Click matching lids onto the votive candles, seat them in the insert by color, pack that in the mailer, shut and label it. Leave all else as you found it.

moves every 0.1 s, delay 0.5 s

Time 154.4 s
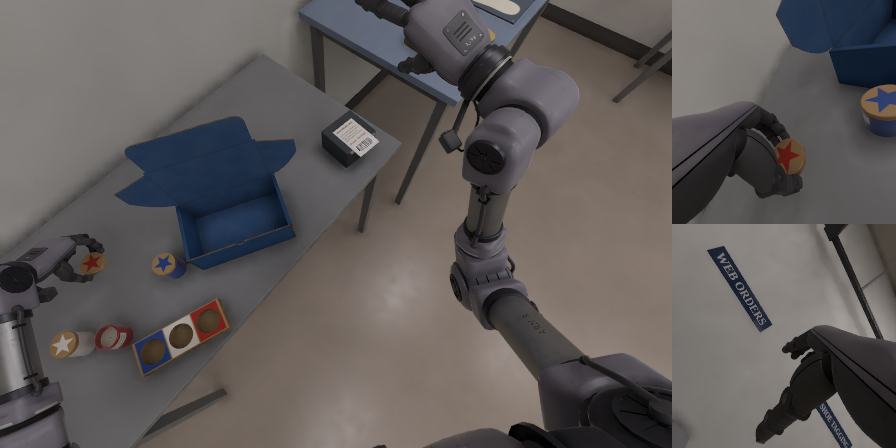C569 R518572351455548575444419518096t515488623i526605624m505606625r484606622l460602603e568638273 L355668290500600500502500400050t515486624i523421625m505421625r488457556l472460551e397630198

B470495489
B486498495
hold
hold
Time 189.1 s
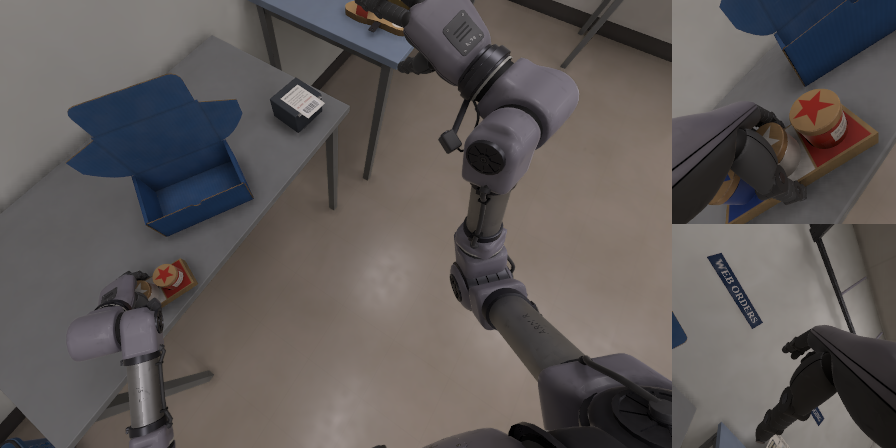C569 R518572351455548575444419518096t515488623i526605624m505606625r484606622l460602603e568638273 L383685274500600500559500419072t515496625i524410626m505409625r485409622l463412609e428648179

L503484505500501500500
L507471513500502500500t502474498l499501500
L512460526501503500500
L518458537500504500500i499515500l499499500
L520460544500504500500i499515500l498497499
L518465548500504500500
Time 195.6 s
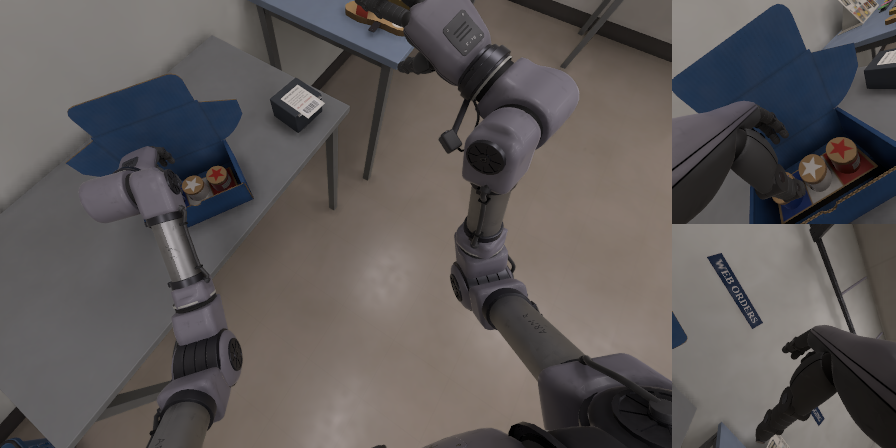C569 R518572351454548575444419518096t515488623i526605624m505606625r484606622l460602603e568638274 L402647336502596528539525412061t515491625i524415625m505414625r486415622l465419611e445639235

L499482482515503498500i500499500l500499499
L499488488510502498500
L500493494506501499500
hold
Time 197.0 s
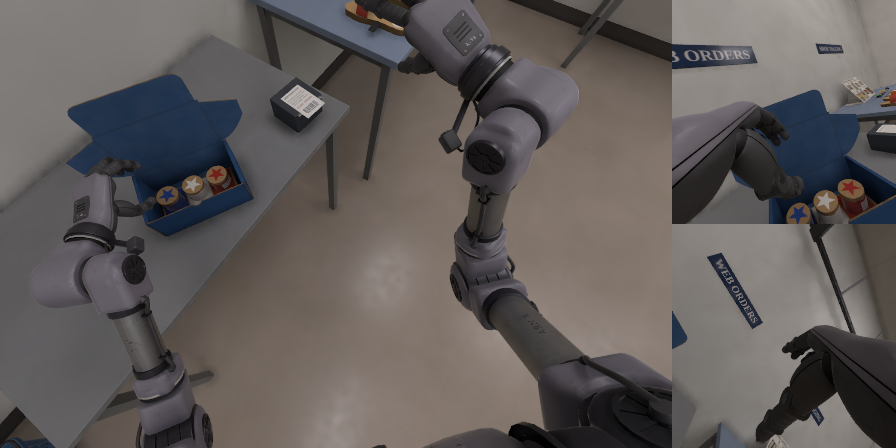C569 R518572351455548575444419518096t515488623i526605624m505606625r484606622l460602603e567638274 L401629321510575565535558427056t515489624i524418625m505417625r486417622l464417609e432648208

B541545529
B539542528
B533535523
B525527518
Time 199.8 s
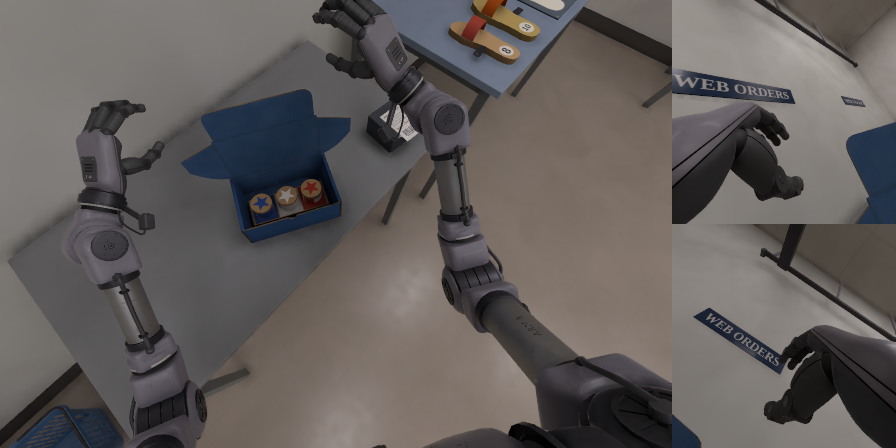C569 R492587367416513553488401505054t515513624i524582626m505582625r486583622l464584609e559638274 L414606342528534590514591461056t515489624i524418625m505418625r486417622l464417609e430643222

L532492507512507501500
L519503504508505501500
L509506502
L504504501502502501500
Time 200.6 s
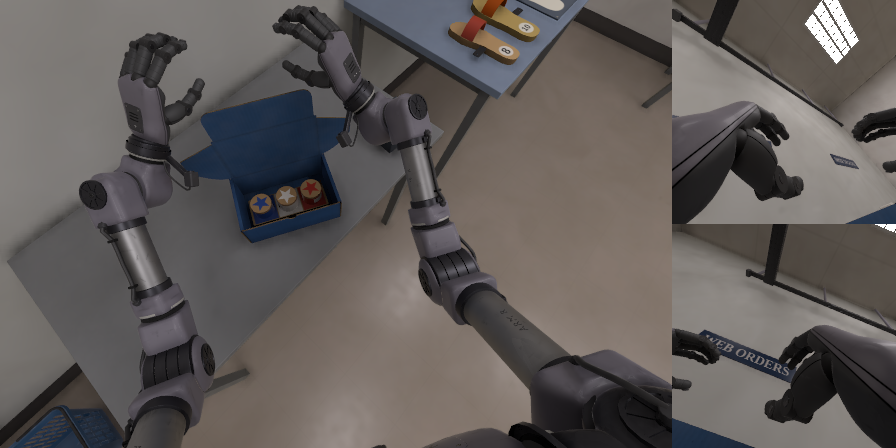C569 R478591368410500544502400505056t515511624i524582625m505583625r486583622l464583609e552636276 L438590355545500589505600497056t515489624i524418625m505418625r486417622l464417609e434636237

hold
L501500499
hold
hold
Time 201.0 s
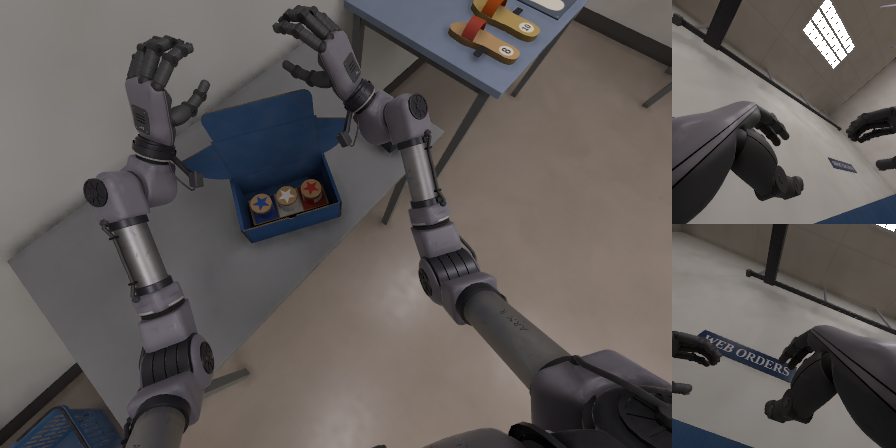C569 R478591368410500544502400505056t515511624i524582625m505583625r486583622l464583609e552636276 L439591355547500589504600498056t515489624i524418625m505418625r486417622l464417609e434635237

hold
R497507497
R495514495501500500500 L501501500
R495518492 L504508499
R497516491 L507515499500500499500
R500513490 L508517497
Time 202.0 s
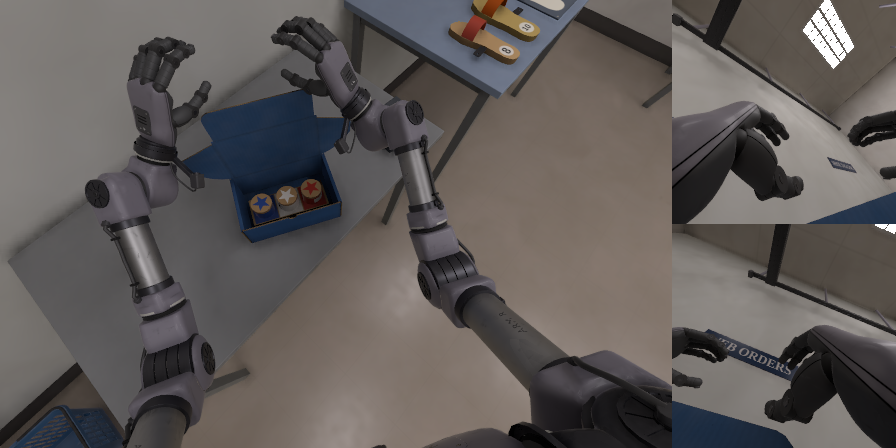C569 R476596365410500544502400504056t515511624i524582625m505583625r486583622l464583609e552638273 L440593355547500589504600498056t515489624i524418625m505418625r486417622l464417609e435637236

R504518487t500482500 L505516487t499509501
R504520488498500500500t500480500 L505516486t499511501
R503519491498500500500t500482499 L504513488500500499500t499508500
R502520494497500500500t499485499 L503513491499500499500t500502500
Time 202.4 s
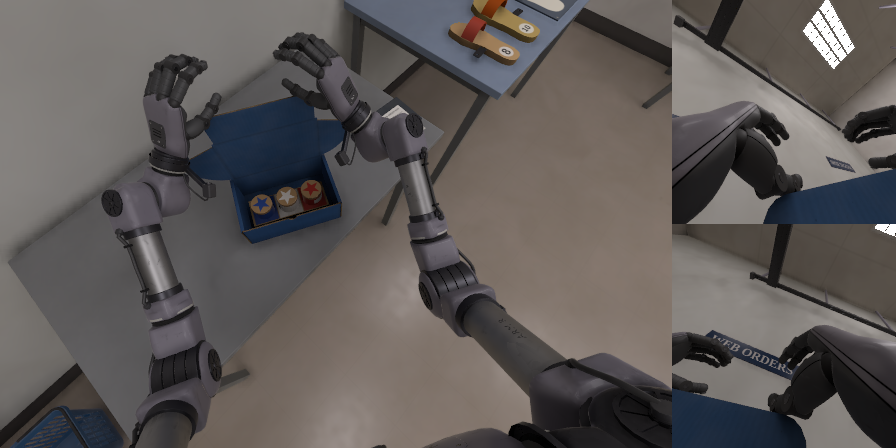C568 R477599361410500543502400503045t515522624i524582625m505583625r486583622l464583609e554641269 L443597352547499588505600498050t516483624i524418625m505418625r486417622l464417609e437640232

R501521495497500500500 L502517493497500499500t500498500
R502522495497500499500 L502520494497500499500
R501522495496500499500t499499499 L502521494496500499500
R501521496494500498500t499501500 L502520495495501499500
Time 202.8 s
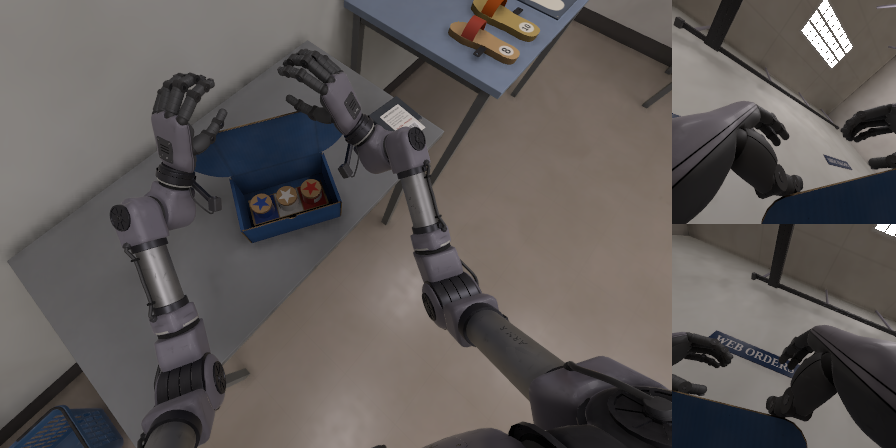C569 R479604357410501543501400505055t516513625i524582625m505583625r486583622l464583609e555643264 L445603347546500589505600497058t515490625i524418625m505418625r486417622l464417609e438643227

R501521496492500497500t498501500 L502520495494501498500
R501521497491500497500t498501500 L501520496492500497500
R501521499490500497500 L501520496490500496500
R503518499490500497500t499498499 L500520499489500497500
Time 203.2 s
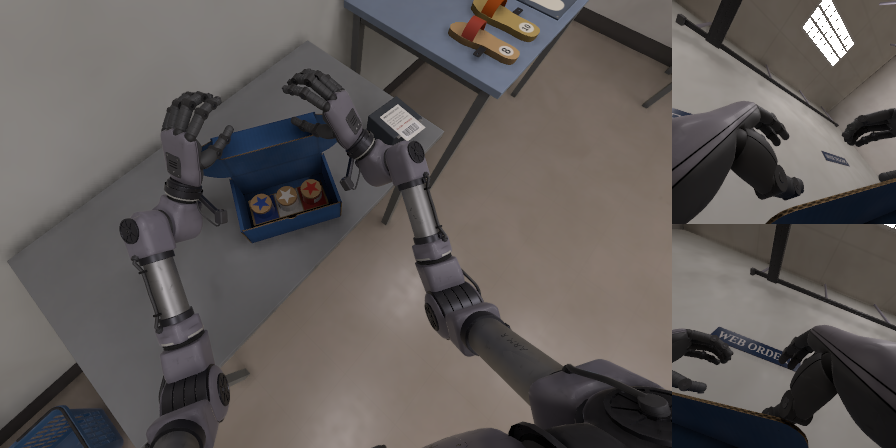C569 R479612354410504543500400510065t516503624i524582625m505583625r486583622l464583609e557645260 L446610344546503589506600494057t515490625i524418625m505418625r486417622l464417609e440645223

R507515497492501497500t499491500i500501500m500501500r500501500l500501500 L499518499490500497500
R518506493495502497500t498484500i500505500m500505500r500504500l499505500 L494510489493499498500
R529498492497503496500t498480499i501508500m500508500r499508500 L488501478495499500500t499506500
R533496502497506492500t498478498i501510500m500510500r499510500l499506499 L477497479494495503500t499510499i500496500m500496500r500496500l499496500
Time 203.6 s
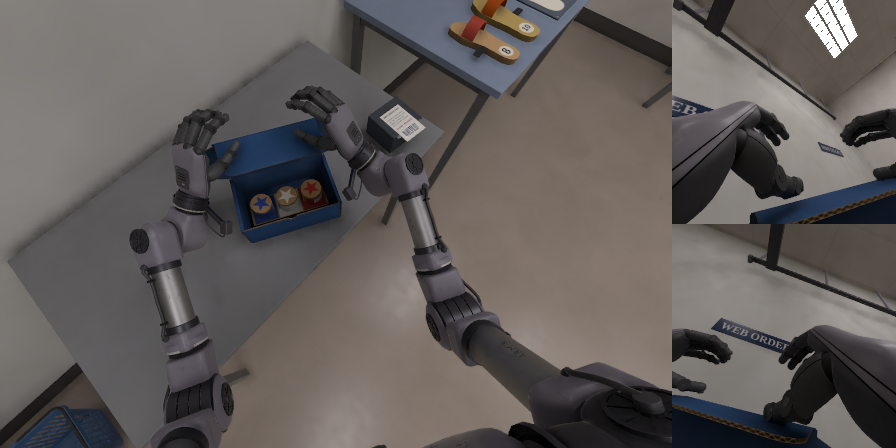C569 R480620353410512542497402521055t515512624i524582625m505583625r486583622l464583609e557647256 L446619342547510588510598484057t515489625i524418625m505418625r486417622l464417609e442647219

R531498516497510488500t498481498l499506498 L467496488491492506500t500510499i501493500m500493500r499493500l499493500
R529499526497512486500t497486498 L462496498489489508500t500510500i501490500m500490500r499490500l498492499
R528498529496513486500t499498500 L459498504488487510500t500508500i501492500m500492500r499492500l499494498
R529499528496513486500t501508502 L459499506488486510500
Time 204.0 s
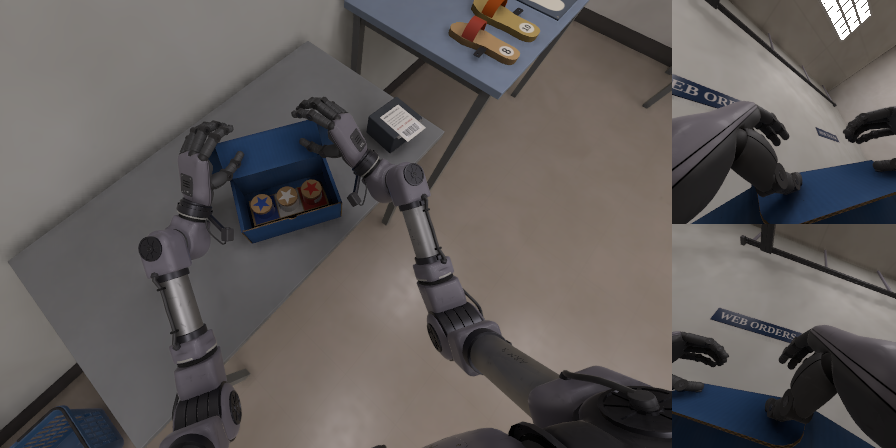C569 R485624351411520542493405530062t516509624i524585626m505586625r486586622l464587610e561649250 L445624339547519586513595472054t515486625i524418625m505418625r486417622l464417609e443649213

R527500528496514486500t501510502 L460501507487486510500
R523503531496514485500t501508501 L462503511487486510500
R516508533496513486500 L464508516487486510500
R505515535496511487500 L472515525489488509500
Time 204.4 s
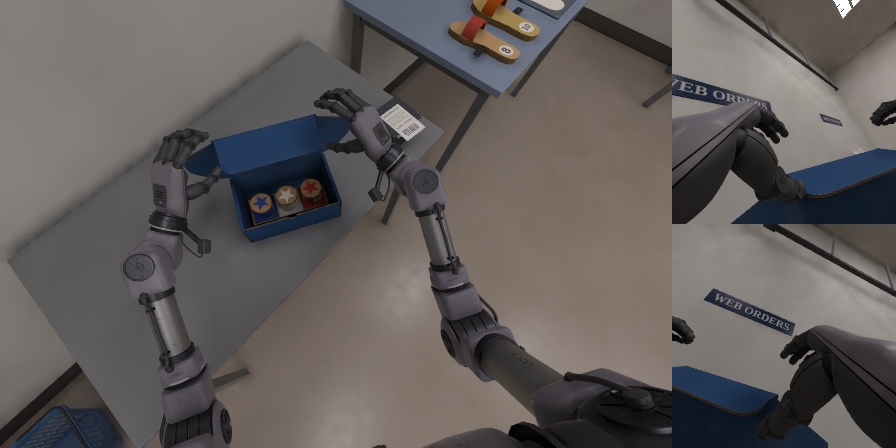C569 R498624358422536551482409536091t514488622i525594626m505594625r485594622l462593608e564649251 L431624335535534587509592461074t515498624i525409625m505409626r485409622l463409608e440649210

R496520533497510489500 L482521530491490508500
R491520528498508492500 L490523530493492506500
R491516521499505494500 L495519524494495504500
R494510512499503496500 L499512514497497502500
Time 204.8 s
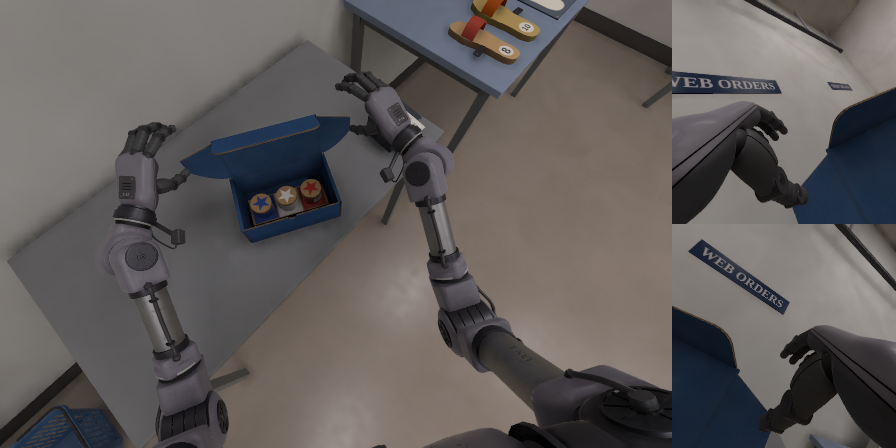C569 R509626370441553561472416546080t515499624i525594626m505594625r485594622l462594607e561647257 L414625338513553584505584446080t515501624i525406625m505406626r485406622l463410609e439647217

R497505505 L500506507
L500502502499499501500
hold
hold
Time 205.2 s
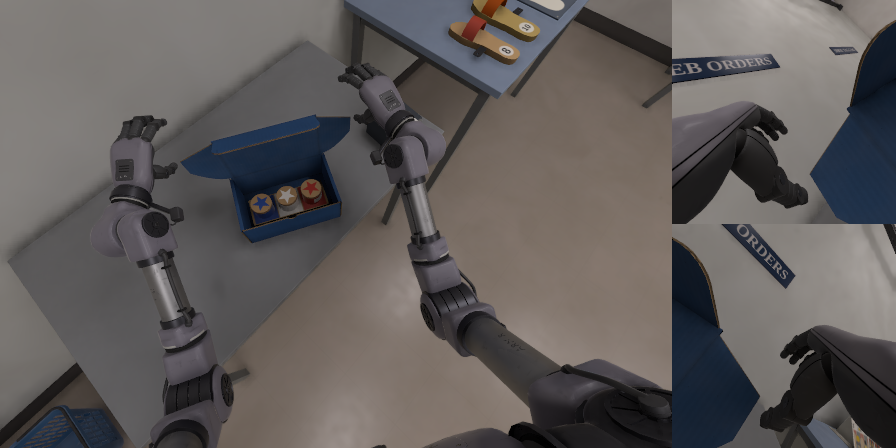C569 R508634383456563564467422553079t515500624i525594626m505594625r485594622l462594607e551643263 L406633349497563578505578437080t515501624i525406625m505406626r485406622l463410609e442643227

R495500497 L507500500
R490500492 L513500500501500500500
R491500489 L514501497
R495500488 L511501494
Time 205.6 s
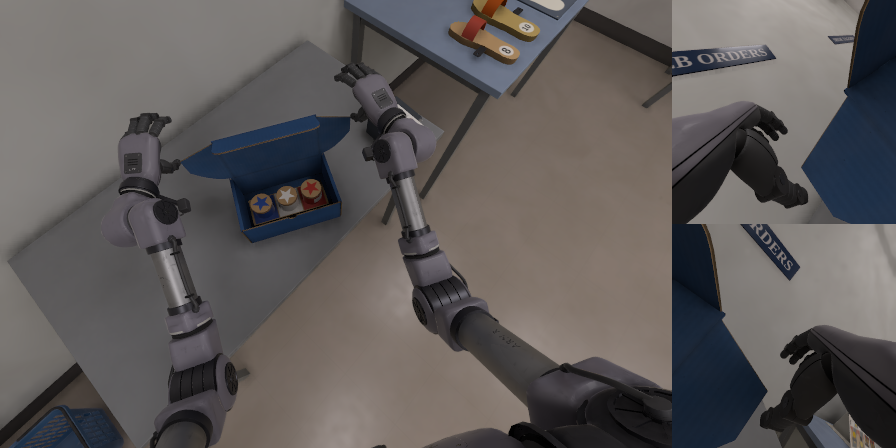C569 R507636385459564565466423554079t515500624i525594626m505594625r485594622l462594607e550643264 L405636351495565576505576436080t515501624i525406625m505406626r485406622l463410609e443643229

R499500487499501503500 L508500489500500497500
R502501486497502506500 L507500487500499493500
R503501487494503510500 L505501487501497488500t503499501
R504502490491504513500t505501501 L503502490501496484500t504499501
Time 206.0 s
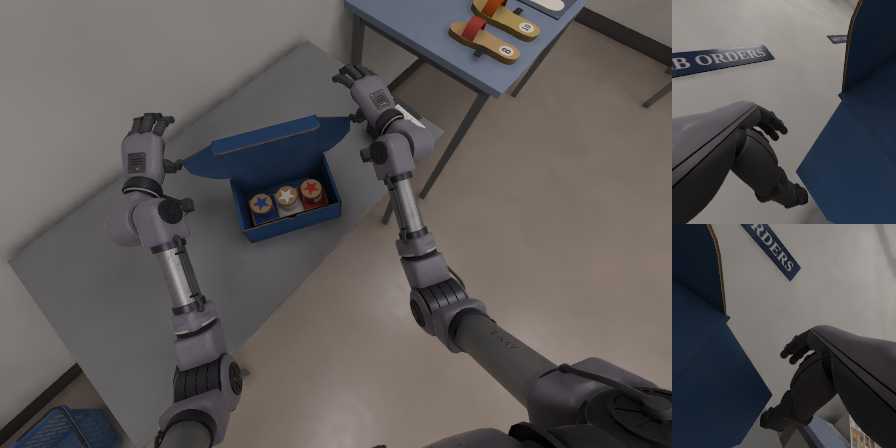C569 R504636383459564565466423554079t515500624i525594626m505594625r485594622l462594607e547644262 L409636351495564577505577436080t515501624i525406625m505406626r485406622l463410609e447643229

R504502493490505516500 L501502492502495481500t505498501
R504502494490505517500t507501501 L500502493502495480500t507498501
R504502494489505518500t508501501 L500503493502495480500t507498501
R505503494489506518500 L500503493501494480500t507498501
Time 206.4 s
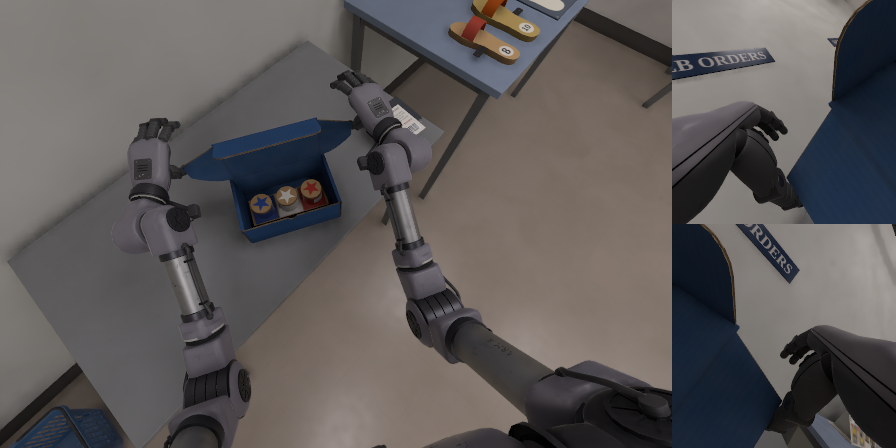C569 R505636378457564564470423557080t511499624i525594626m505594625r485594622l462594607e547646257 L412636347497564577510576436081t512502624i525406625m505406626r485406622l463410609e449646225

R504504495489506517500t506501500 L500503494501494480500t506499501
R503504495490505517500 L501504494502495480500t505499500
R502504496490505517500 L501504495502495480500
R502505495489506517500 L501505495501494480500
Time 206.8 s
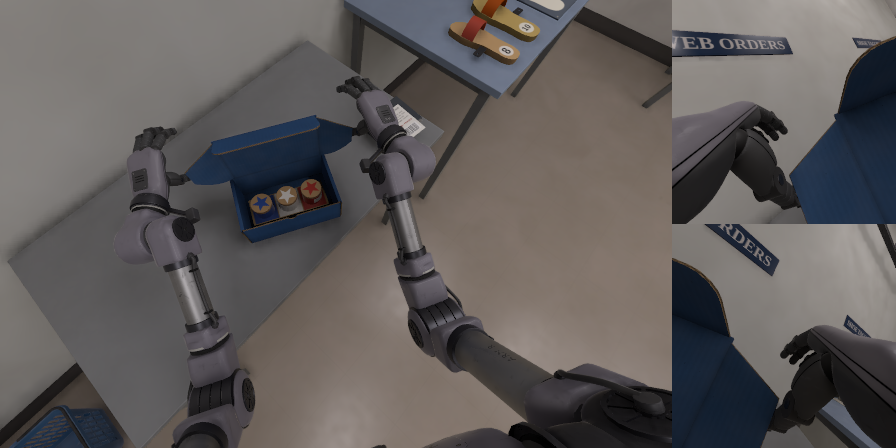C569 R507636374447562558489427568080t513499624i525594626m505594625r485594622l462594607e548647253 L412636343509562578532572439080t513501624i525406625m505406626r485406622l463410609e450647221

R501505495489505517500t502500500 L501505496501494480500t502501500
R501505495489505517500t501499500 L502506496502495480500t501501500
R501505496490505517500 L502506496502495480500
R501506496490505517500t500499500 L502506495501495480500t500501500
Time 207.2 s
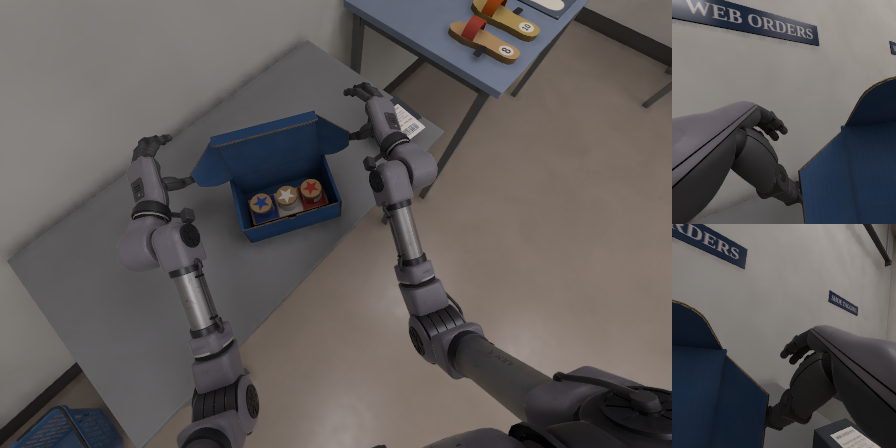C569 R508638372436556553511438578079t517500625i525594626m505594625r485594622l462594607e548648250 L412638340520556580555562443079t517500625i525406625m505406626r485406622l463410609e452648219

R501506495489505516500t500499500 L502506495501496480500
R500505495489503514500t500499500 L503505496500498482500t499502500
R495503496491495507500t500499500 L506503500496505489500t500502499
R491502498492487500500 L509501504493513496500t500502499
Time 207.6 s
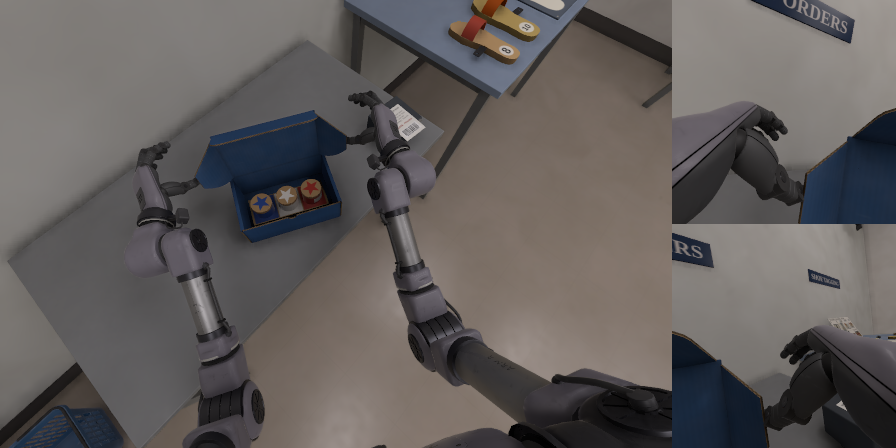C569 R508640370428548550528455585079t517500624i525594626m505594625r485594622l462594607e547649247 L413640339529548583573545449079t517500625i525406625m505406626r485406622l463410609e455649217

R488499499494483495500t499498500 L511499506493517501500t500502499
R487499498495482494500 L511500506492518502500
R487500497496482494500 L512500505493518503500t500504500
R487500498497481494500 L512499506494519503500
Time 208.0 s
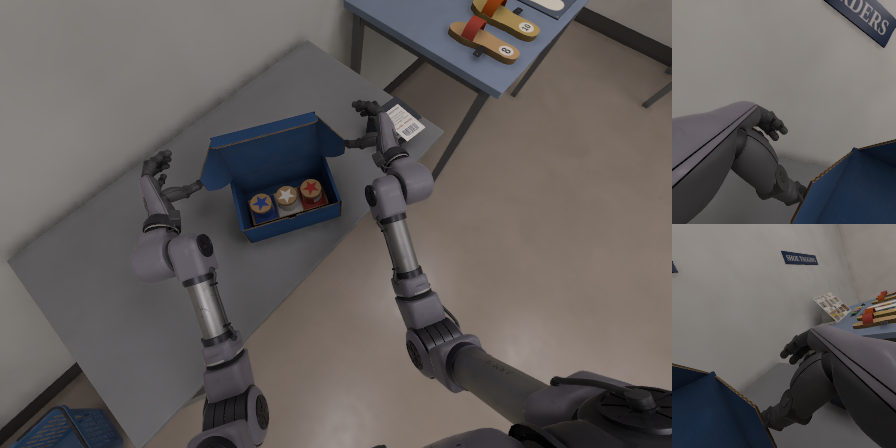C569 R508642367421539546540476589079t516500625i525594626m505594625r485594622l462594607e548649246 L415642337537539584584524452079t516500625i525406625m505406626r485406622l463410609e455649216

R486498499498481495500t501497499 L513498508496519503500
R485498499500481496500t502497499 L512498508498519503500
R485498498501481496500t502497499 L513498507499519503500
R484497498502480497500 L513497507499520504500t502502500
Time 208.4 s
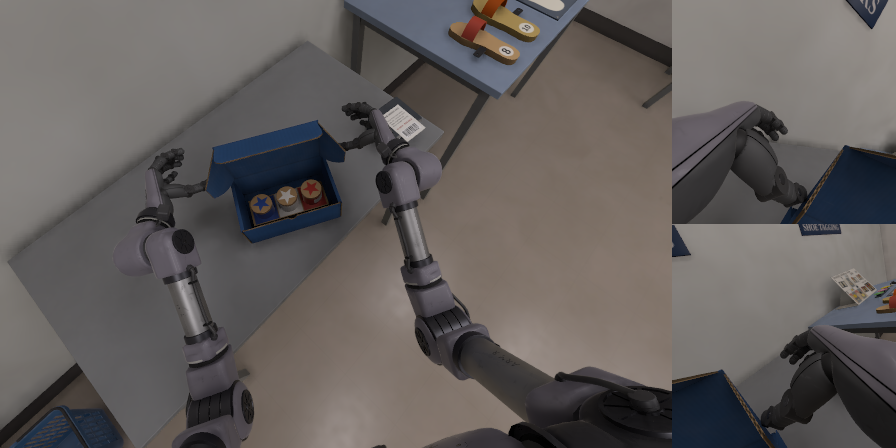C569 R503642366415547523516481597078t514501625i525594626m505594625r485594622l462594607e553648254 L420642338555548569570518431078t515499624i525406625m505406626r485406622l463410609e446647219

R485495498504481497500t503498500 L514495507502519505500
R486494498507483498500 L513494506505517506500t503501500
R487494496509484499500 L513495504507516506500
R488494495510484499500 L512494504507516507500
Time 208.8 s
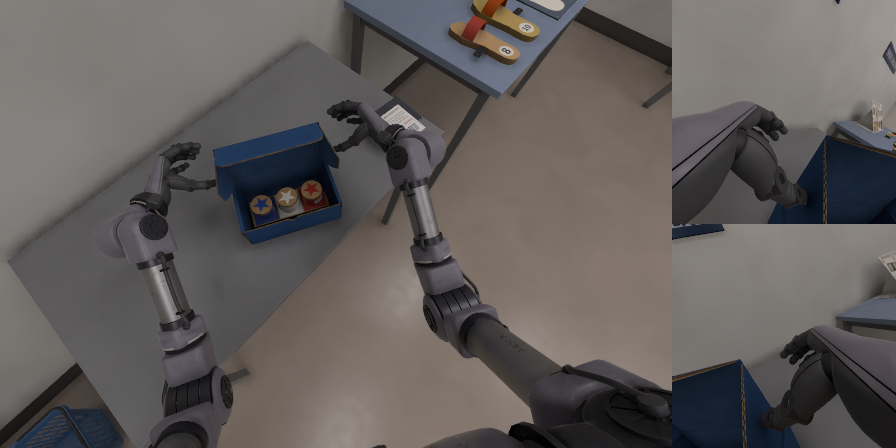C569 R497642364416554500488482598079t514499624i525594626m505594625r485594622l462594607e556643264 L426642341568554550548518414080t514501624i525406625m505406626r485406622l463410609e437643226

R490494497509487499500 L510494504506513506500t503499500
R493495497507491500500t502503501i500499500m500498500r500499500l500499501 L508495503505509504500t502498500i500502500m500501500r500502500l500499500
R497497492506495501500t501506501m500499500r500498500l500498501 L507497496505505503500t501497501i500501500m500500499
R502498488506499501500t501514501i500495500m500497500r500495500l501496501 L506497489506501502500t501490502i500505501m500503500r500504500l500501500
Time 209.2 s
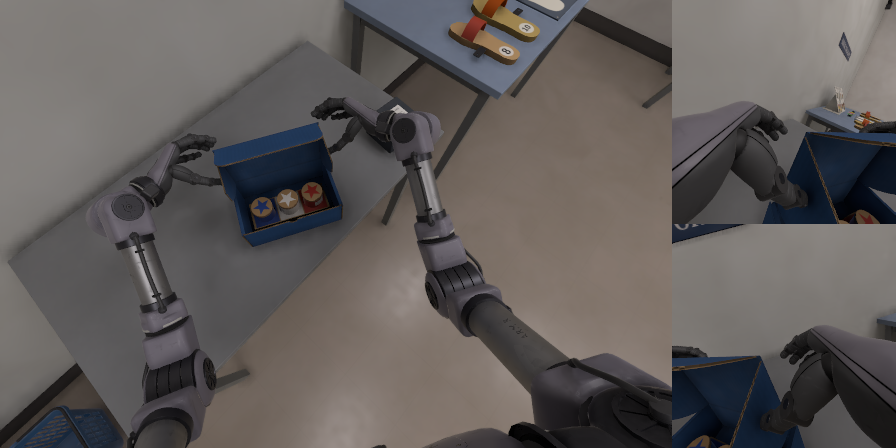C569 R491640363420558482462476590081t515498624i525594626m505594625r485594622l462594607e556638273 L431640343575558533522524406082t514503624i525406625m505406626r485406622l463410609e433638233

R505500484506500502500t502525500i499489501m500494500 L505500484507499502500t502477501i499510501m500506500
R505503483508500503500t502527499i499487501m500492500r500495500l501496501 L506503483508499502500t503475500i499512500m500507500r500505500l501503501
R506506483510500504500t503531495i499483499m500489499 L505506483510500503500t503471496i499514499m500508499
R506508484512501505500t501491500i500504499m500499500r500499500l501496501 L505508483512500504500t503474494i499516498m500512499r500505500l501504500
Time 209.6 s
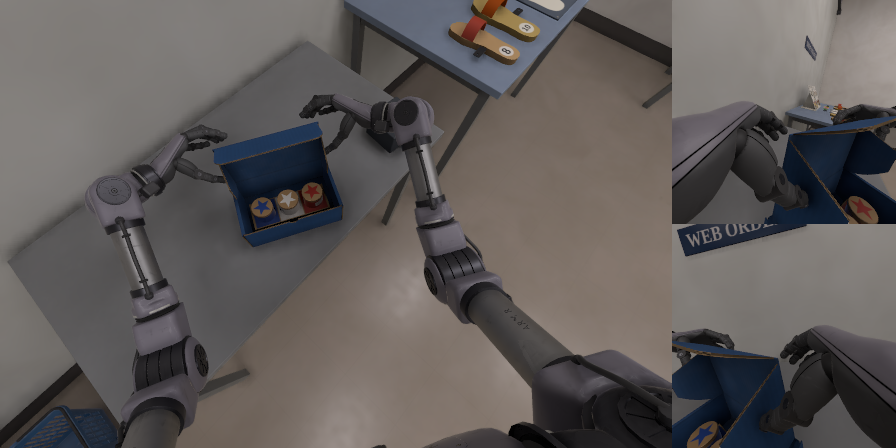C569 R488638361424561476448466578081t514498624i525593626m505593625r485594622l462593608e555636276 L435638344575561525504534406082t514503624i525407625m505406625r485407622l463410609e431636236

R507511483514501505500t500489500i500502499m500500501r500497500 L504511482514500504500t501513499i500495499m500501500l500501500
R507513483515500505500t500485501i500498499m500496500r501492500l502493500 L505513482515500504500t500518501i500497500m500503501r501507500l501506500
R506515484515500505500t501489500i500498500m500498500r500496500l500498500 L504515483516500505500t500525501i501494500m500498501r500503500l501503500
R506516484515500505500t501491500m500499500 L504516484516500505500t501515500i500498500
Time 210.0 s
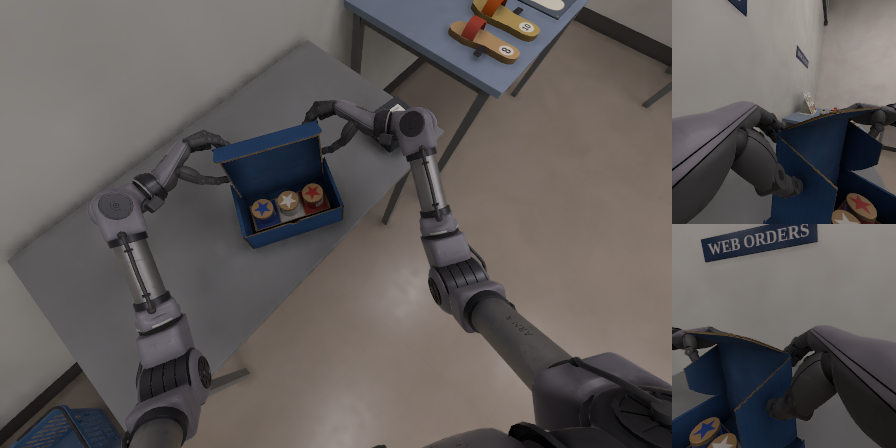C569 R490638355423561482448456573048t514521624i524583626m505586625r486588622l463588609e559641269 L437638338573561531502544410052t514483625i524418626m505413625r486412622l463412609e432641227

R505518485515500505500r500501500l500501500 L505517485515500505500i500498500
R505520485516500505500t501497500i500497500 L505519486515500505500t501502500i500501500m500501500
R504519488513500505500t501505500i500497500m500499500r500497500l500498500 L504518489513500504500t500487500i500505500m500503499r500504500l501504500
R503516491511500504500t501514500i500494500m500497500r500495500l501495500 L502515491511500503500t501474498i499511499m500505499r500499500l500499500
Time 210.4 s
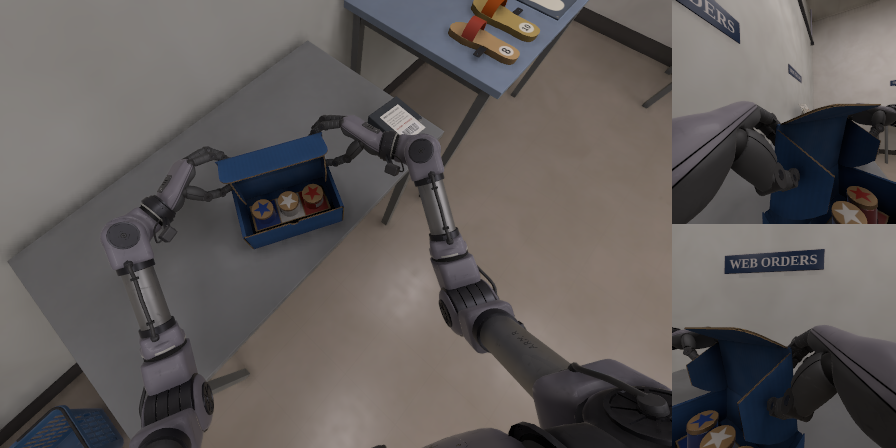C569 R492642349419558495452439563053t514514624i524583625m505582625r486582622l465582610e566646260 L439642331569558544498561421053t515487624i524418625m505419625r486418622l464417610e433646216

R502511496507500502500t501521498i499490499m500495499 L501509495507500502500t502466495i499516498m500508498r500505500l501504500
R500506498503499501500 L501505498504500501500t501480497i499512499m500504499
Ri499491499m500495499r500498500l500498500 Lt501492499i499511499m500507500r501506500l501506500
Rt500503500m500495500r500495500l501495500 L500501500t500502501r501507500l501507500
